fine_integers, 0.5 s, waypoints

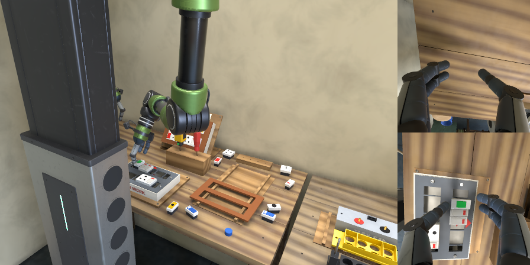R 258 131 100, 8 30 -95, 97 19 14, 52, tips 0 -35 145, 12 32 146, -12 36 147. L 471 469 123, 0 0 -100, 9 -100 0, 54, tips 0 36 146, 12 -34 147, -12 -35 147. Base. Camera -527 -574 676, 80 44 -41, 49 -87 3
25762,13063,9966,-18713,-23196,-4410,5180,0,-3478,14513,1151,3191,14608,-1151,3632,14688,47100,46926,12316,31366,1374,-17,5353,0,3613,14590,1152,-3394,14652,-1151,-3506,14664,0,0,0

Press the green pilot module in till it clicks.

28619,13497,9101,-20741,-25655,-2188,5269,0,-3519,14516,1152,3482,14706,-1152,3432,14688,47139,46980,12279,31360,1374,-21,5334,0,3592,14598,1152,-3389,14614,-1151,-3471,14659,-14,-2,-1
